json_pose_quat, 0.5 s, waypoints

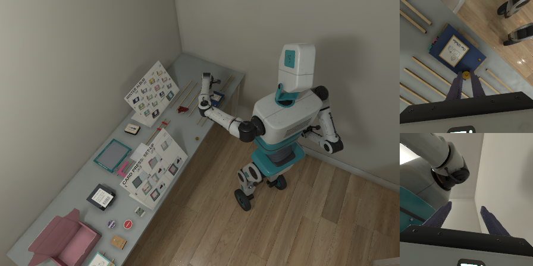R 117 -241 250, 41 18 89, 60 -79 -12, 90. L 598 174 50, 0 -1 -100, -98 18 0, 23. Base. Camera -451 726 1487, 49 -21 -85, -48 -88 -6
{"right": {"position": [0.117, -0.241, 0.250], "rotation": [0.321, -0.230, -0.016, -0.919], "gripper": 0.090}, "left": {"position": [0.598, 0.174, 0.050], "rotation": [0.004, 0.641, -0.767, 0.004], "gripper": 0.023}, "base": [0.000, 0.000, 0.000]}

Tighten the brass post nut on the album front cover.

{"left": {"position": [0.598, 0.175, 0.049], "rotation": [-0.001, 0.109, -0.994, 0.004], "gripper": 0.000}}
